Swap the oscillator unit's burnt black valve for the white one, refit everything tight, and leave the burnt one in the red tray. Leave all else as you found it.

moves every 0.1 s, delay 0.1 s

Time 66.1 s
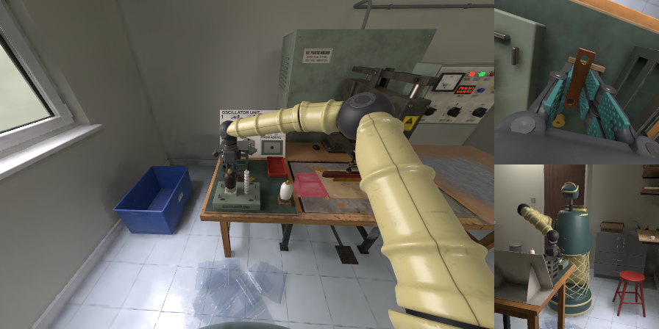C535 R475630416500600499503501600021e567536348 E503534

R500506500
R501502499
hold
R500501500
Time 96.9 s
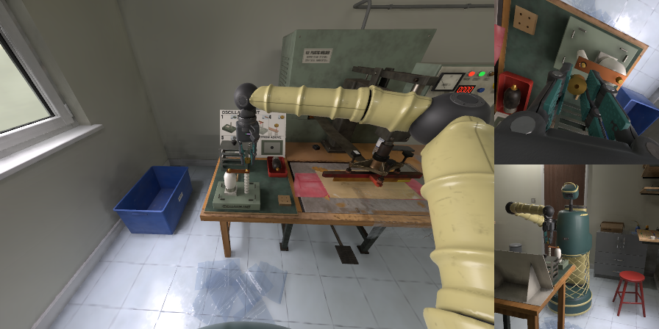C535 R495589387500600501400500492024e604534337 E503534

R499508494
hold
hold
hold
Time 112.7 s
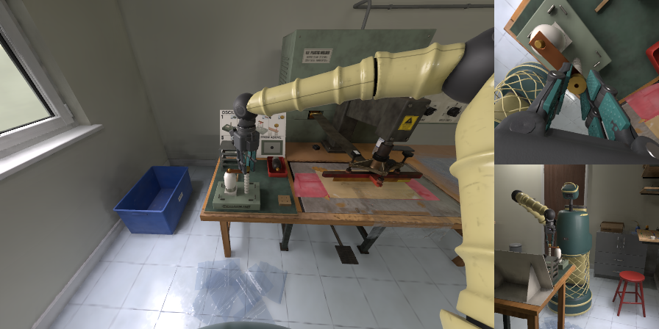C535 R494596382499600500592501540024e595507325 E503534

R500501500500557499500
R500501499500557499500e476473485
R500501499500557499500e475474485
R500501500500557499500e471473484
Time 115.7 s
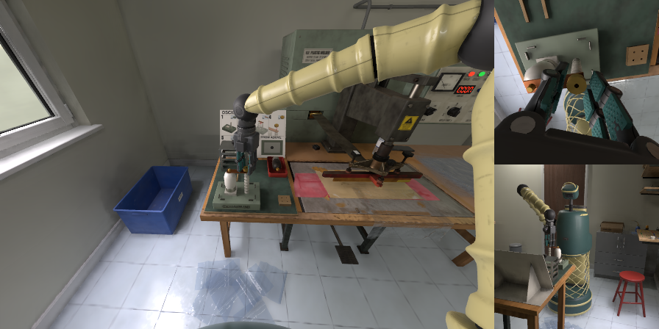C535 R494597382500600500593501464034e586495318 E503534

R500501501500444500500e520528516
R500501500500445500500
R500500499500445500500e514525513
R500500500500445500500
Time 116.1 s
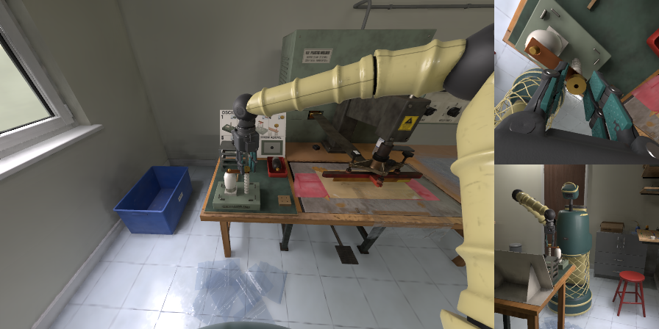C535 R494597382500600500589500546034e594507325 E503534

R500500500500446500500e512524511
R499500500500446500500
R499501500499446500500e509523510
R500500499499446500500e508523510
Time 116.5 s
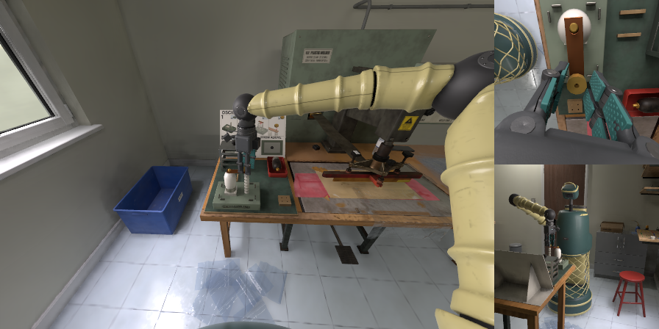C535 R494596382500600500527500596034e600517329 E503534

R500500500500446500500e508522509
R500500500500446500500
R499500500500446500500e505519508
R499500499499446500500
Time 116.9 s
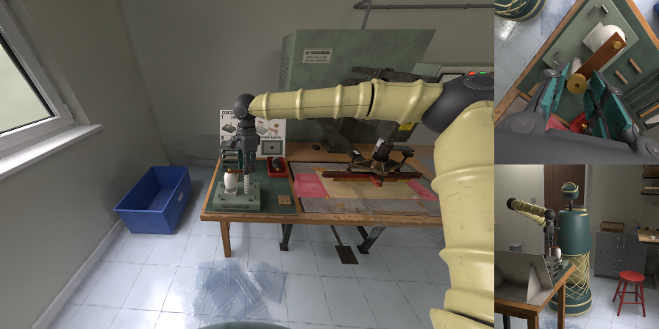C535 R494596382500600500457500591034e603526333 E503534

R500500500499447500500e505520507
R500500500500448500500
R500500500500449500500e504517505
R500500499500451500484
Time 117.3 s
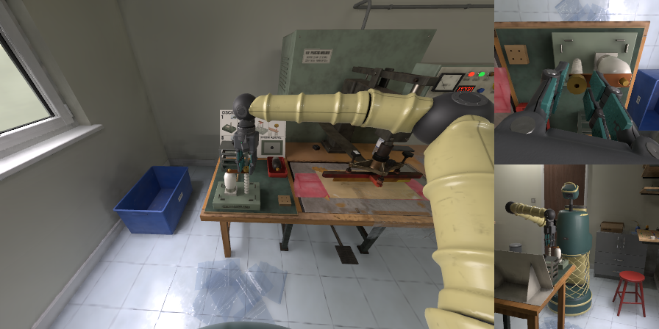C535 R494596382500600500403500523034e605534336 E503534

R499500500500468500500
R500500500500488500500
hold
R500499500500503500500e499503502
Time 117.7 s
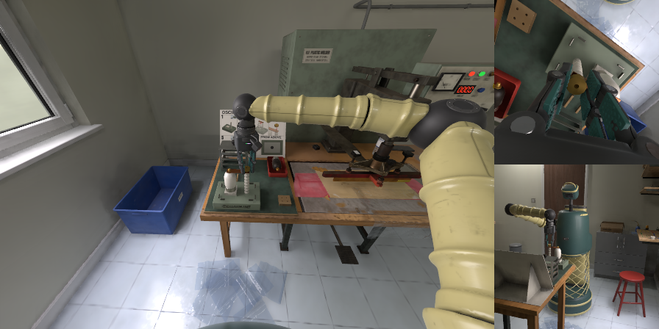C535 R494596382500600500403500475025e606537337 E503534

R500499500500520500492e499498500
R500499500500540500500
R500500500500550500500e497483494
R500500500500552500500e497484494
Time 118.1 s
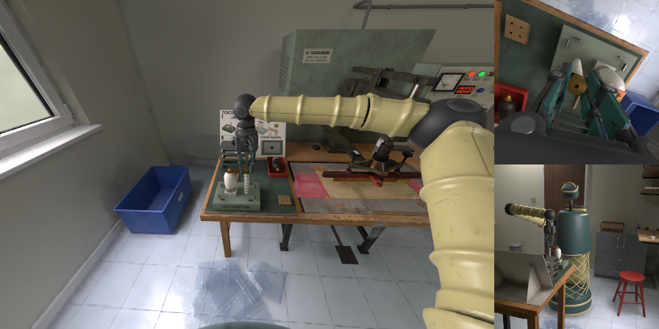C535 R494596382500600500400500504024e605536337 E503534

R500500500500553500500e496483494
R500500500500554499500e495482494
R500500500501554499500
R500500500500554499500e493479492
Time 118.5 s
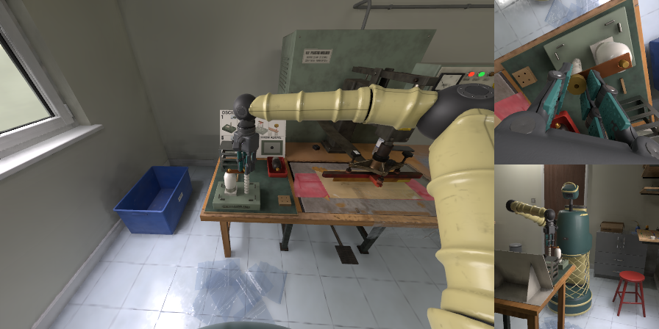C535 R494597382500600500433500574024e604528334 E503534

R500500500500554499500e493481493
R500500500500554499500
R500500500500554499500e491478491
R500500500500554499500e490479491
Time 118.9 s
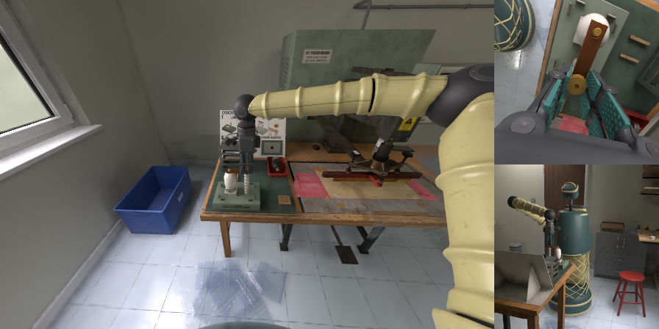C535 R494597382499600500508500600024e601519331 E503534

R500500499500554499500e488478490
R500500499500555499500e487476489
R500500499500555499500e485475489
R500500499500555499500e483474488
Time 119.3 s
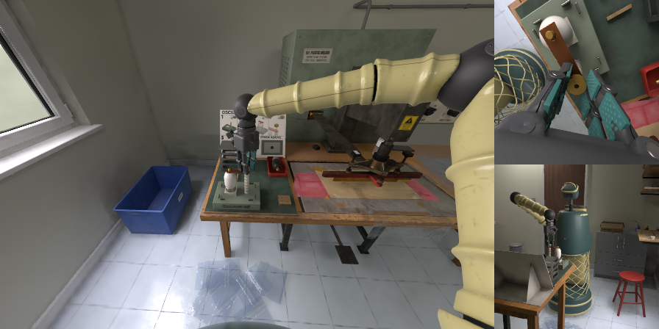C535 R494597382499600500578501562024e597510326 E503534

R500500499500556499500e481474487
R500500499500557499500
R500500499500557499500e476472485
R500500499500557499500
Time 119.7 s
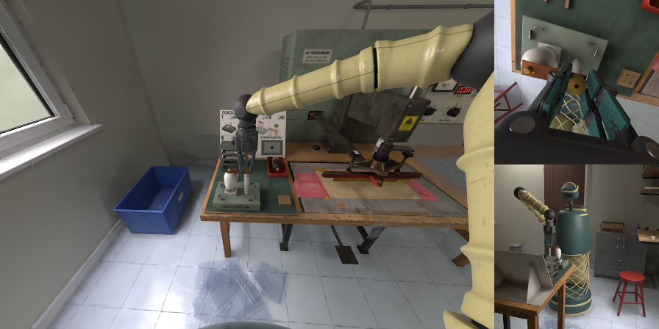C535 R494597382499600500599501483024e589499320 E503534

R500500499500557499500e471473483
R500500499500557499500
R500500499500553499500e468476483
R500499500500533499500
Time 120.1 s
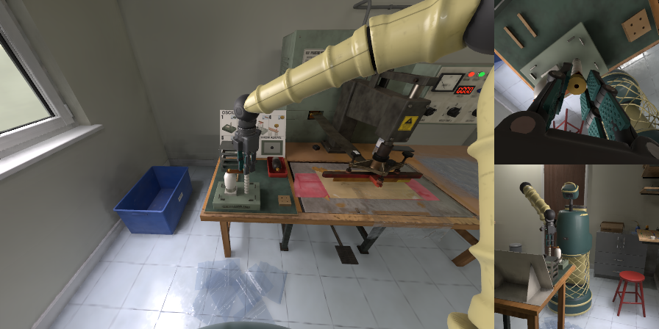C535 R494597382499600500552501414024e578487313 E503534

hold
hold
R500499500500500499500
hold
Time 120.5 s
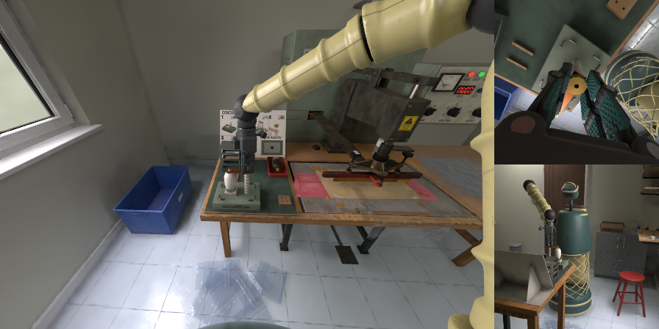C535 R494597382499600500525500403024e573484310 E503534

R500499500500500500514
R500499500500500500510
hold
hold
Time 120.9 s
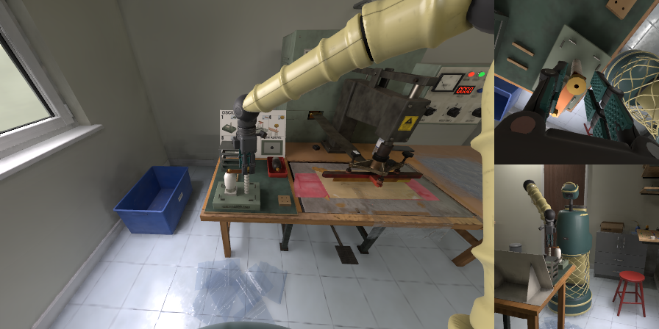C535 R494597382500600500524500403038e572483310 E503534

R499500499500496500500
R500500499500476500500e515511509
R500500500499455500500
R501501501499445500500e530527519
